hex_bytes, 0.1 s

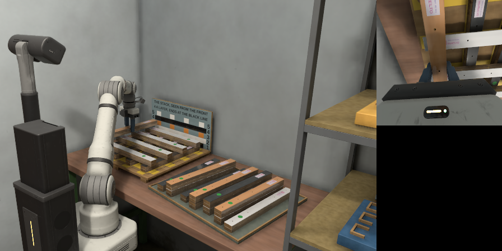R -304 578 1764, 0 100 -1, 76 -1 -65, 34. Base. Camera 694, 1 30 95, 100 -2 0

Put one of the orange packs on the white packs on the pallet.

7FB80680C800800800FFF800800800
